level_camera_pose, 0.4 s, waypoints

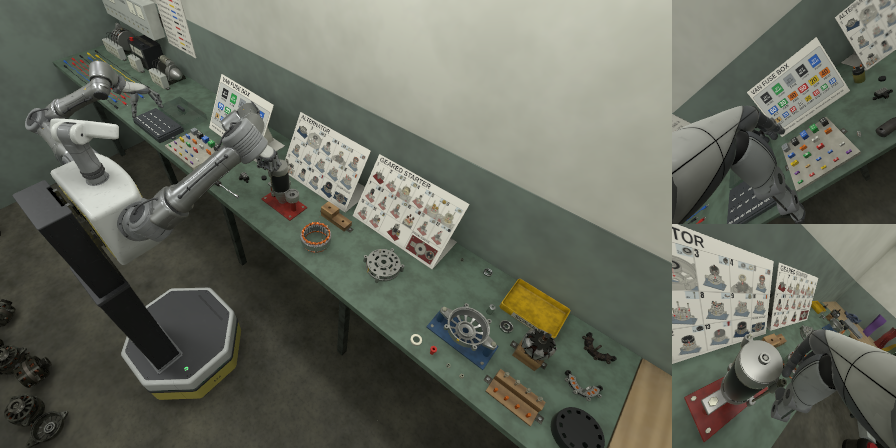R -258 1022 1176, -1 100 0, 96 1 -29, 8, tips 17 33 122, 19 68 124, 7 47 80, -11 43 71. L -825 949 1484, 0 100 0, -68 0 -73, 104, tips 9 10 133, 25 -112 135, 6 -113 135, -11 -113 131. Base. Camera 1254, 1 76 66, 100 -2 0
R436756544499600500596501471008t500500500i500500500m500500500r500500500 L294737621500600500432500427104t500500500i500500500m500500500r500500500 B500500500

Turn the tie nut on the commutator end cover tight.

R436756544500600500584501554008
